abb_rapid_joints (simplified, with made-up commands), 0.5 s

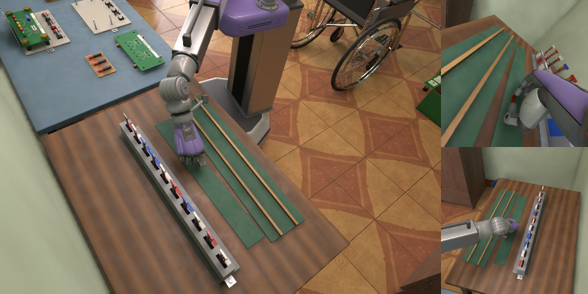R joints -51 81 183 30 -52 -51, 451 630 809, 0 4 -100, 2 100 4, 4, tips 18 30 104, 18 65 105, 7 34 77, -8 30 70, -17 31 62. Torso joints 607. Base. Camera 649 1097 1593, -30 -50 -81, -90 43 7
MoveAbsJ [-50.9,81.2,182.7,29.6,-52.3,-50.5], v10, fine, tool0;
g_MoveTo 3.7;
Set_thumb [17.6,30.3,104.2];
Set_index [18.0,64.6,105.0];
Set_middle [6.7,33.5,77.1];
Set_ring [-8.1,29.6,70.1];
Set_little [-17.1,30.6,62.2];
Set_torso [606.9];
Set_base [0.0,0.0,0.0];

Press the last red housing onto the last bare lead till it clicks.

MoveAbsJ [-48.7,86.1,157.9,27.8,-54.8,-53.7], v200, fine, tool0;
g_MoveTo 0.0;
Set_thumb [17.7,33.3,103.1];
Set_index [18.9,60.6,102.9];
Set_middle [6.7,33.5,76.1];
Set_ring [-8.5,29.0,68.6];
Set_little [-16.5,30.8,62.3];
Set_base [0.0,-0.1,0.0];
